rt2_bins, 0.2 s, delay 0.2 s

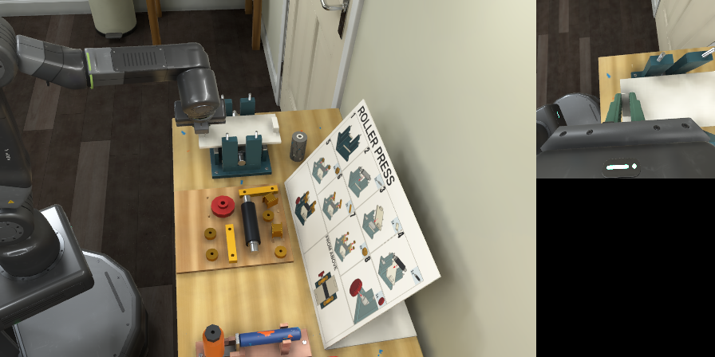R 539 -50 102, 20 45 -87, 92 -40 0, 13. Base. Camera 198 -833 937, 37 52 -77, 85 -52 5

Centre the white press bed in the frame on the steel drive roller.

0 128 128 124 128 128 128 255 128 128 128
